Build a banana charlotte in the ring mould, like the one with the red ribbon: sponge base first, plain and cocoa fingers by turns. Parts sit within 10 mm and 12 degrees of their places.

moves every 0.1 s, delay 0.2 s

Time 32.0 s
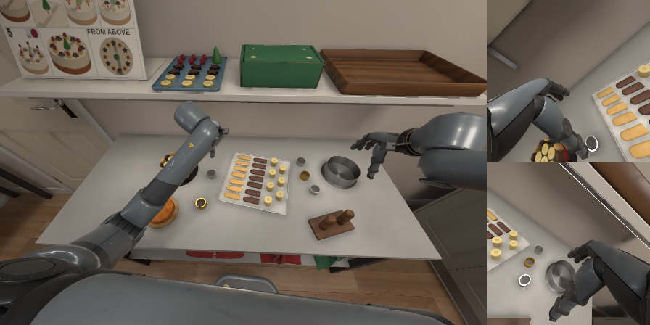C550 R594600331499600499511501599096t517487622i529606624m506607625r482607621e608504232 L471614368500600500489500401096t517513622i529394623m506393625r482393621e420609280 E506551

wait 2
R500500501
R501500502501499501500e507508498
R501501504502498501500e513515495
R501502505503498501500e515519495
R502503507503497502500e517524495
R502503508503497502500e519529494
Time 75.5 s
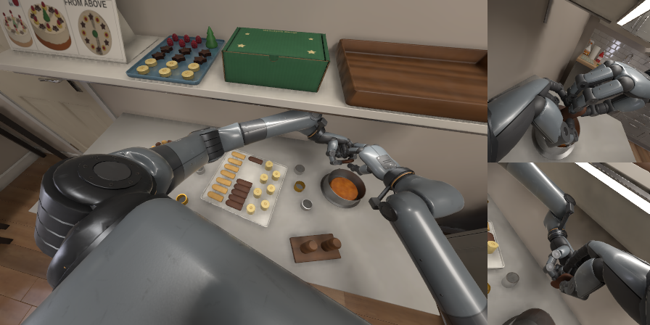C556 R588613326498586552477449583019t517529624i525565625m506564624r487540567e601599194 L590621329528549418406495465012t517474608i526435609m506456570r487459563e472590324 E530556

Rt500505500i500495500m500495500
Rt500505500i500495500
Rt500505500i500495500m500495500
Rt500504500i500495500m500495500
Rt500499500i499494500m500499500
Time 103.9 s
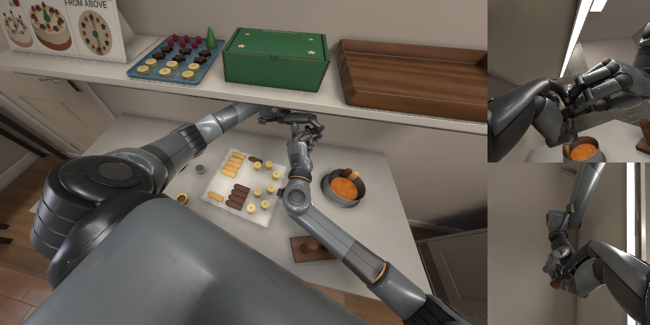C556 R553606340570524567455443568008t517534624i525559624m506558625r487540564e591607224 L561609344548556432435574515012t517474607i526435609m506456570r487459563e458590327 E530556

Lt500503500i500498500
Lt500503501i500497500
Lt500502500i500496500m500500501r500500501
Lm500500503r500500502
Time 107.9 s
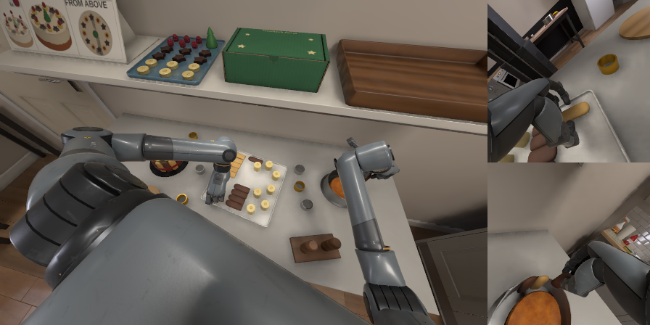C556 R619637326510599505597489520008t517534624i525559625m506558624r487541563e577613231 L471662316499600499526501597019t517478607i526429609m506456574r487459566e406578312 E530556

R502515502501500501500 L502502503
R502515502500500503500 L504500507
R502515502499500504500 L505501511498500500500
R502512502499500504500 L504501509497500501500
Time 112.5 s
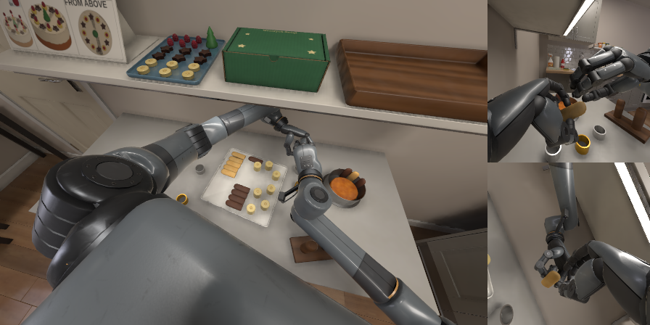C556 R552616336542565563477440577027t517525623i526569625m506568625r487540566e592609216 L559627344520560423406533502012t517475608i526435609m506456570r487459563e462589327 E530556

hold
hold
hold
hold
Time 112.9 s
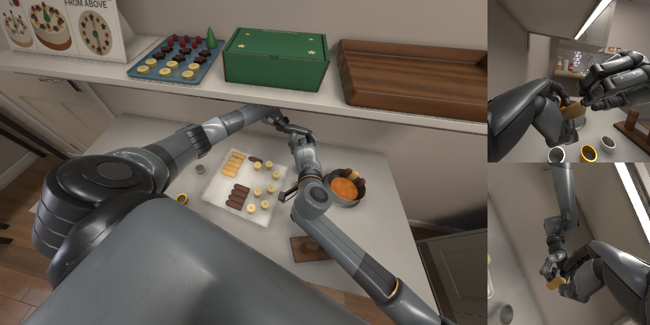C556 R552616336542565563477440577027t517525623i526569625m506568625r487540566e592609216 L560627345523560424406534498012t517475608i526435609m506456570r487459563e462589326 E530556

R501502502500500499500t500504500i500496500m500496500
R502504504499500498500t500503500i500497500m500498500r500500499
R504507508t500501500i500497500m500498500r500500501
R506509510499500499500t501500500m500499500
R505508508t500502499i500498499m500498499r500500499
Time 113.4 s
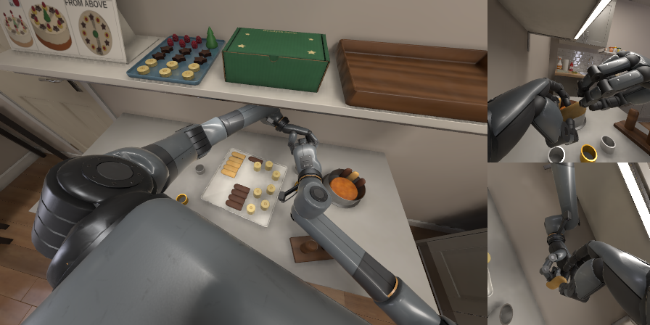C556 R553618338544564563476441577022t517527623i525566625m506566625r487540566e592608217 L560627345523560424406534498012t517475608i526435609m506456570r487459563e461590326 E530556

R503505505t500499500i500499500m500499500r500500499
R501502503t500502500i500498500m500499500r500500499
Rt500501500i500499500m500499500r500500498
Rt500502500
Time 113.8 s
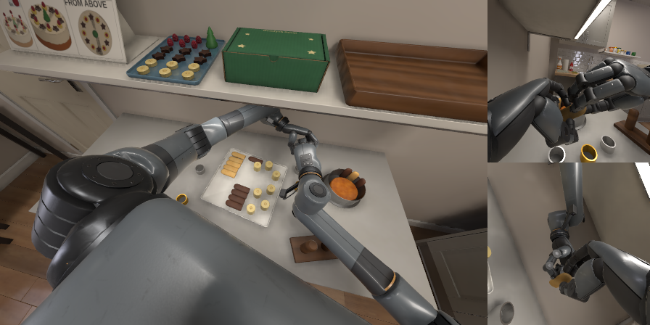C556 R555620341544564562476442577020t517528623i525564625m506565624r487540566e591608219 L559627345523560424406534498012t517475608i526435609m506456570r487459563e461590326 E530556

Rt500500501i500501500m500501500r500500501
Rm500501500
Rr500500502
Rt500503500i500497500m500497500
Rt500506500i500495500m500495500
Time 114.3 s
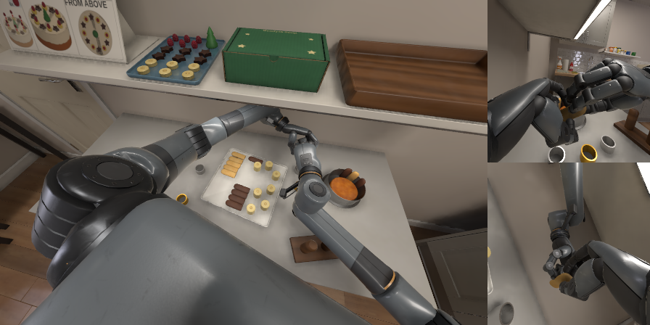C556 R555620341544564563476442577019t517529624i525564625m506565624r487540566e591608219 L559627345523560424406534498012t517475608i526435609m506456570r487459563e461590326 E530556

Rt500506500
Rt500506500i500495500m500495500
Rt500501500i500495500m500495500
Ri500500499m500495500
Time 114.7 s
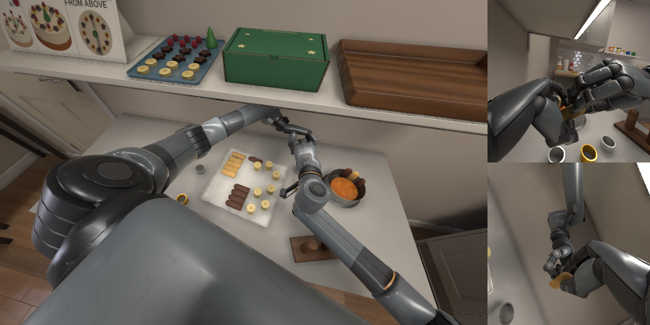C556 R555620341544564563475442577009t517534624i525560625m506559624r487540566e591608219 L559627345523560424406534498012t517475608i526436609m506456570r487459563e461589326 E530556

Rt500504499i500498499m500500499
Rt500507498i500498499m500501499r500500499
Rr500500498
Rm500499500
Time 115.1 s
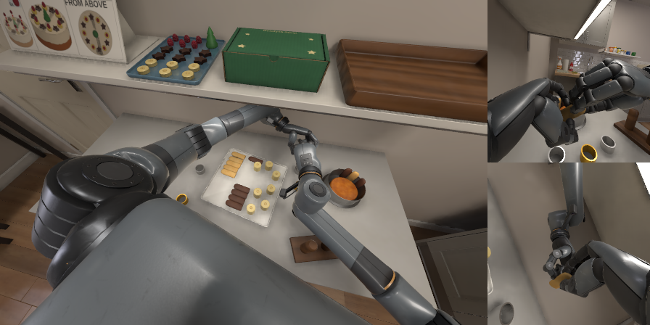C556 R555620341544564563476442577008t517533624i525559625m506557624r487540566e591608219 L560627345523560424406534498012t517475608i526435609m506456570r487459563e461589326 E530556

Rr500500498
hold
hold
Lt500499500i500501500
Lt499500500i500501500
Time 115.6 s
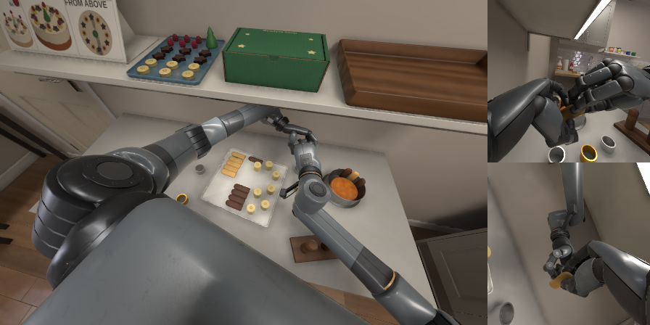C556 R555620341544564563476442577008t516534624i525559625m506558625r487540564e591608219 L559627345523560424406534498012t517475608i526436608m506456570r487459563e461589326 E530556

Lt500501500i500499500
Lt500502500i500498500
Lt500503501i500497500
Lt500503500i500497500
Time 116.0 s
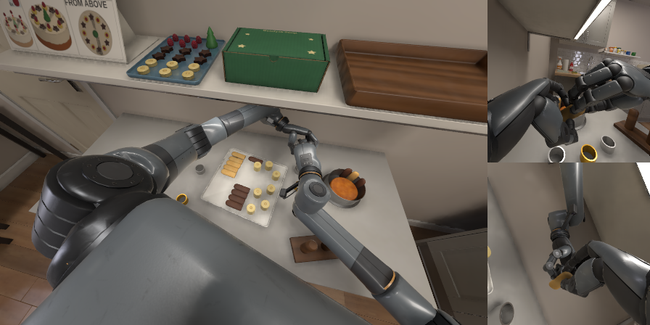C556 R555620341544564563476442577008t516534624i525559625m506558625r487540564e591608219 L559627345523560424406534498014t517476608i526434609m506456570r487459563e461589326 E530556

Li500496500m500500502r500500501
Lm500500503r500500503
Rt502504499m500498499 Lm500500504
Lr500500502
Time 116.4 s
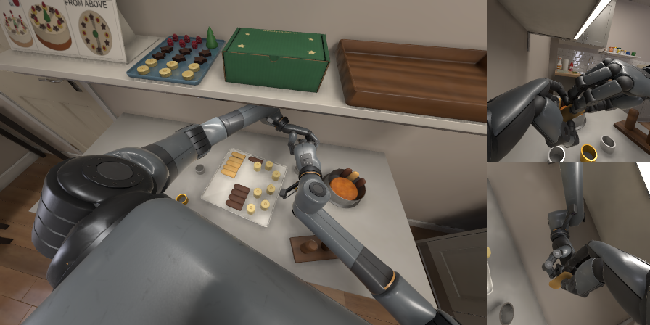C556 R555620341544564563476442577008t516535624i525559625m506558625r487540564e591608219 L559627345523560424406534498019t517478608i526430609m506456572r487460564e461590326 E530556

R499500498 L499498503r500500501
R499499494 L497493509m500500501r500500501
R501498490499503501500 L493493510502504500500
R506496487498507502500 L487499505505510501500
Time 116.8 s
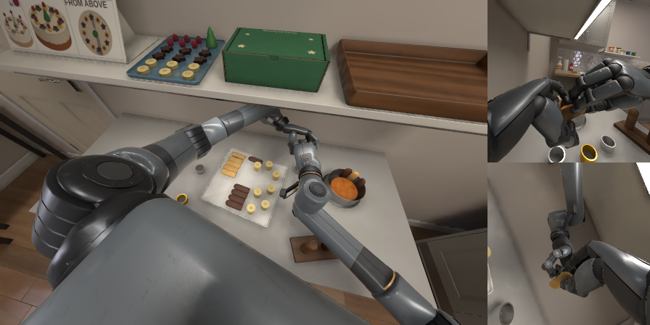C556 R555620341544564563476442577008t517534624i525559625m506558624r487540564e591609218 L559626346523560424406534498019t517479608i526429609m506456574r487460566e462589327 E530556

R515494488497515504500 L479506496509517501500
R526493491495524507500e484509506 L470513488514526501500
R533493492493530510500e479510513 L464517483517531499500
R537495492494532512500e476511517 L462518482518533497500
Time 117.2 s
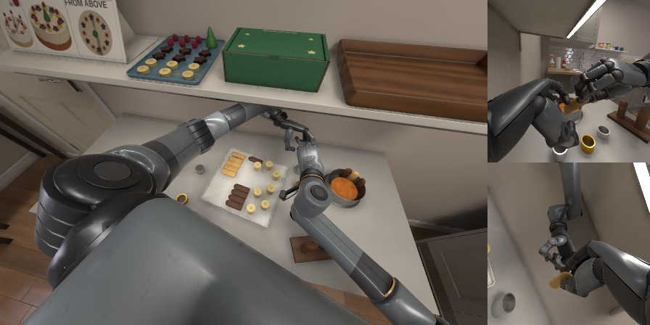C556 R560619335550569552491444582008t517534624i525559625m506558624r487540564e587611217 L551627347509568427408533520019t517479608i526429609m506456575r487459566e465585329 E530556

R539498492496533513500e475510518 L461519481517533495500
R540499492497534513500e476507520 L460519480516533494500
R540501491498533513500 L460519480515533492500
R539503491500533513500 L460519480514533489500
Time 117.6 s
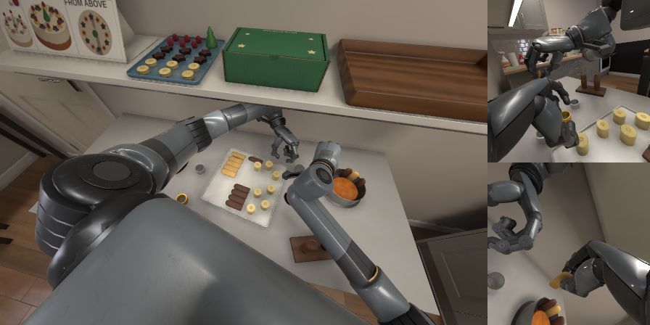C556 R576618331553582522541453579008t517534624i525559625m506558624r487540564e577615224 L534636340483585450431526568019t517479608i526429609m506456575r487459566e459586329 E530556

R540506491502534512500 L458519480512533487500
R541508490504534512500 L457519480510533486500e463501495
R541510490506533511500 L459519481509532485500
R541512489508533511500 L460519481507531485500
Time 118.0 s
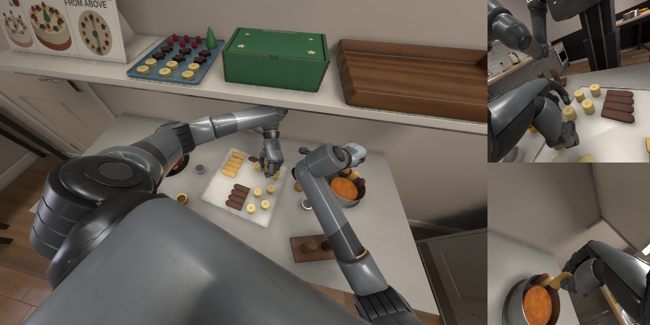C556 R595620325538592497584466542008t517534624i525559625m506558624r487540564e570615233 L514646332483597481482516597019t517479608i526429609m506456575r487459566e444588327 E530556

R540514489508532510500t500505499 L468515485504525488500
R538515490509531508500e500493515 L480509491502516493500
R531514492508525505500 L490505496500508497500
R520509495505515503500 L497502498499503499500
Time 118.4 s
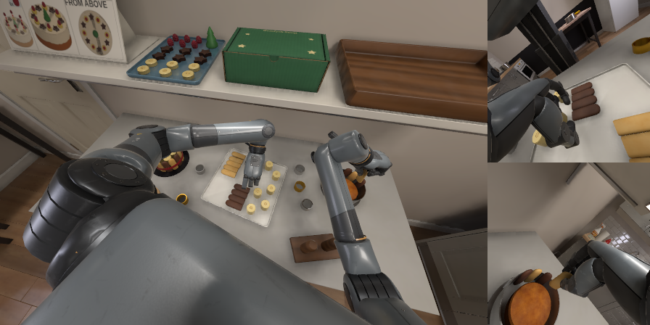C556 R612627320521598495597479493008t517534624i525559625m506558624r487540564e568613240 L501652327496600493521508598019t517479608i526429609m506456575r487459566e432587324 E530556

R509505497502507501500
R502501498
hold
R500499500500500500500
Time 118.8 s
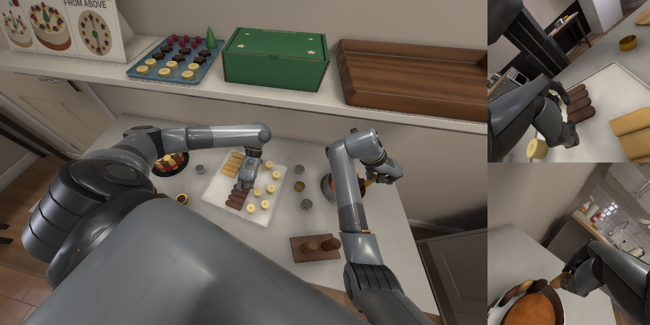C556 R617629319518598497596482478007t517534624i525559625m506558624r487540564e568612241 L499653326497600492524508597019t517479608i526429609m506456575r487459566e431587324 E530556

hold
hold
hold
R500503500 L500503500
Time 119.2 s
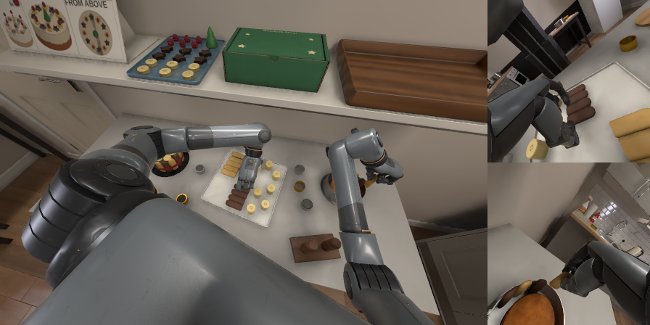C556 R617629319518598497596482478007t517534624i525559625m506558624r487540564e568612241 L499653326497600492523508597019t517479608i526429609m506456575r487459566e431587324 E530556

R500508500500501500500 L499509500501499500500
R501514500501502501500 L499517499501498500500
R502518500 L500522499500497500500
R504519500500501500500 L500518499
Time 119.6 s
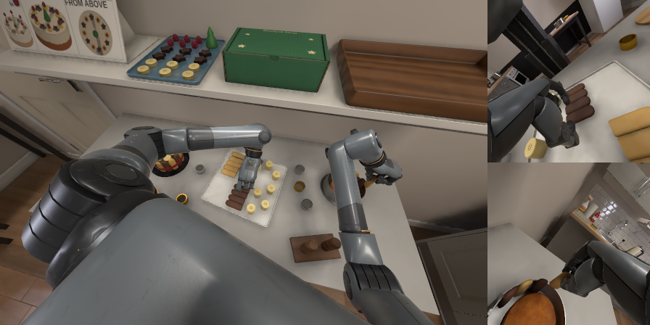C556 R617633319517598497596483477007t517534624i525559625m506558624r487540564e567613241 L499657326497600493522508597019t517479608i526429609m506456575r487459566e431588323 E530556

R505518500 L500511499501499499500
R504516500 L500505501502499499500
R503515500 L501502504503500499500
R502515501501500502500 L503502508503500499500i500499501
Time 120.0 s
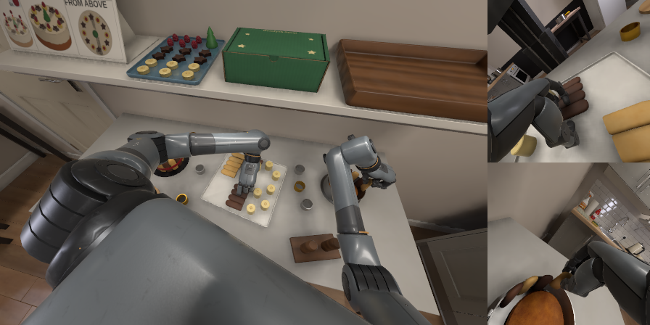C556 R619640319517599497595483476007t517534624i525559625m506558624r487540564e567613240 L499662326497600494520507598019t517479608i526430608m506456575r487459566e432590322 E530556

R502515501501500504500 L505502512503500499500
R502512501501500505500 L506502515502500499500
R502508501501500504500 L506501514i500500501
L504500509499500500500
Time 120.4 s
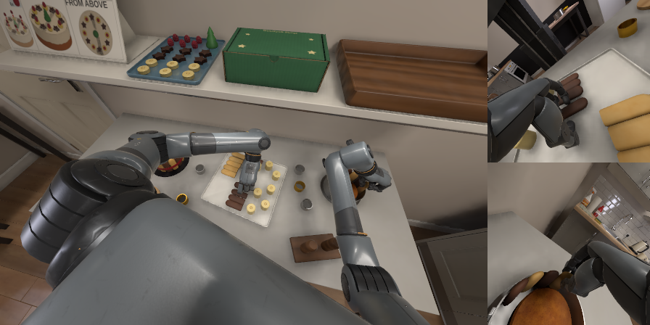C556 R620646319513599497596487476008t517534624i525559625m506558624r487540564e566613240 L501663330498600497520503598019t517479608i526429609m506456575r487459566e434590323 E530556

R500501500 L501500503498500501500i500501500
L500501499495500502500t500499500
L499501498493500502500
L500501499
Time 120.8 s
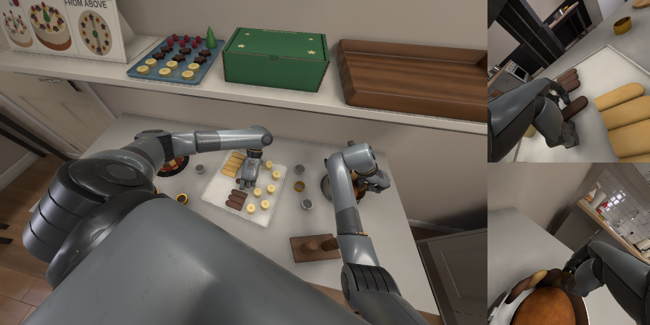C556 R620648320511599498596489475008t517534624i525559625m506558624r487540564e566613240 L502663333497600493520507598019t517478608i526430609m506456575r487459566e438591324 E530556

L500501499499500501500
hold
hold
hold
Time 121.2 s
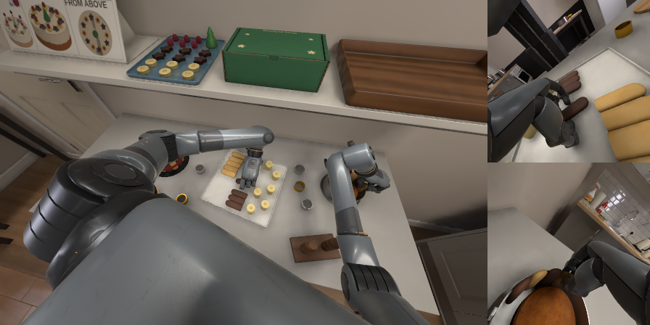C556 R620648320511599498596489476008t517534624i525559625m506558624r487540564e566613240 L502663332496599490520511597018t517478608i526430609m506456575r487459566e439591324 E530556

Rt500502500i500499500m500499500 L498501499502495499500
Rt500501500i500499500m500500501 L497500500505490498500
Rt500499500i500501500m500501500 L495499500507486498500t501500500
Rt500498500i500502500m500502500 L495499500507485498500
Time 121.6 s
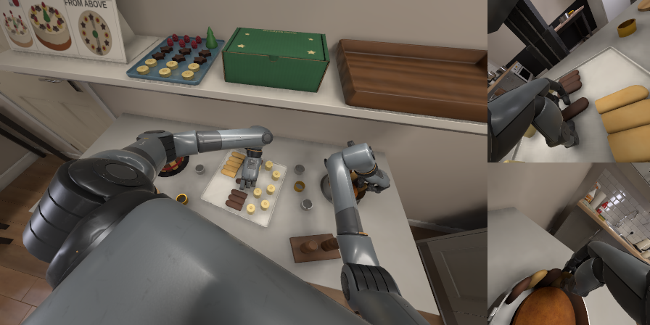C556 R620648320511599498596489476008t517534624i525559625m506558625r487540564e566613240 L501663332498600493513507599018t517478608i526430609m506456575r487459566e435591323 E530556

Rt500498500i500503500m500503500 L497501500505490499500
Rt500497500i500503500m500503500 L499503500
Rt500492500i501508500m500508500r500500501 L500503500
R501500500r500500502
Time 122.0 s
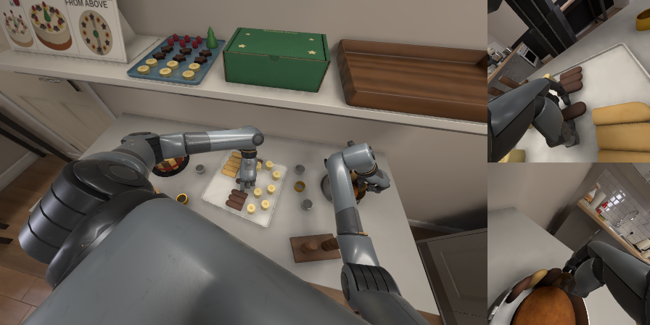C556 R620648320511599498596489475014t516531624i525562625m506561625r487540564e566613240 L500664333500600500498500600018t518478608i526430609m506456575r487459566e429590321 E530556

Rt500495499r500500502 L500501500t499500500i500499500
Rt500499499i500501500r500500502
hold
Lt499501500
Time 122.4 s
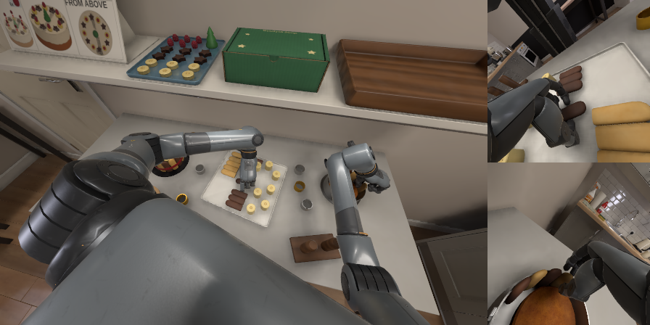C556 R620648320511599498596489475027t516525623i525569625m506568625r487540566e566613240 L500664333500600500498500600018t517477607i526430609m506456575r487459566e429590321 E530556

Lt500498500i500502500
R500499500 Lt500495500i500504500
R500496500 Lt500496500
R500487500 Lt500497500i499504500
R497479500500499500500 Li499504500
R487479502499493499500 Lt500502500i500501500
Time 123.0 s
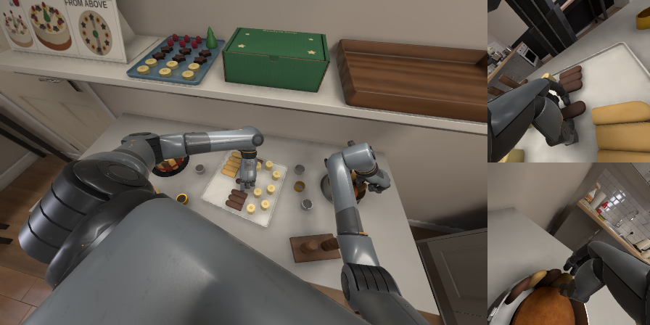C556 R620646320511599498596489476027t516525623i525569625m506568625r487540566e566613241 L500664333500600500498500600013t517474607i526433608m506456575r487459566e429590321 E530556

R473484505497485498500 Lt500501500m500500498r500500498
R457486508496475496500e495509483 Lt500499500i500501500m500500497r500500497
R449486508496470495500e496510479 Lm500500497
R465491505497480497500 Lm500500497r500500498
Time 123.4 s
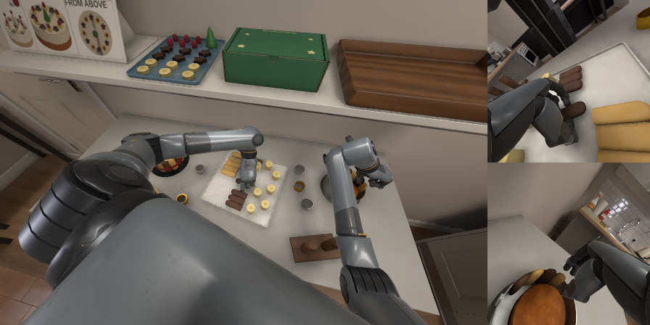C556 R609637322515599498599485498027t516525623i525569625m506568625r487540566e565615237 L500664333500600500498500600013t517475607i526434608m506456573r487459565e429590320 E530556

R487497502
L501500500
L501498500
L500490500t501498500i500502500r500500499
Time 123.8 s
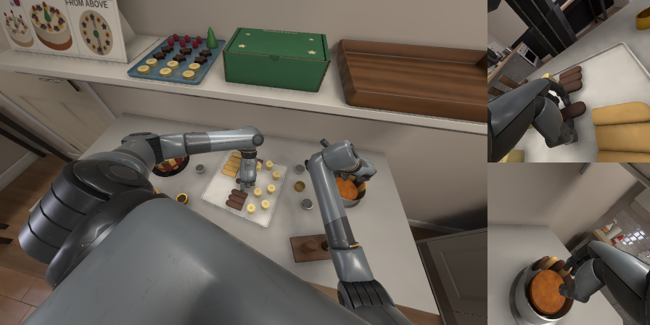C556 R600635323518598498597483516027t516525623i525569625m506568625r487540566e564617234 L500664333500600500498500600012t517474607i526434609m506456570r487459563e429590321 E530556

L499481500
L500478500500499500500
L503480500500497502500
L508484502500490507500
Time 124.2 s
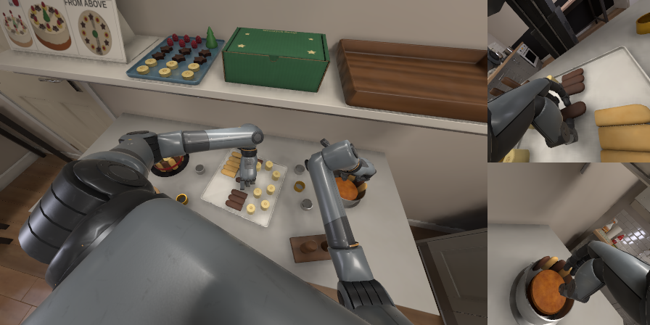C556 R600635323518598498597483516027t516525623i525569625m506568625r487540566e564617234 L500657333500600500498500600012t517474608i526435609m506456570r487459562e427588321 E530556

L513488503500482512500
L518489504499476516500
R496499500500497499500 L520488504498472518500
R474493504499484497500 L521487505496471519500
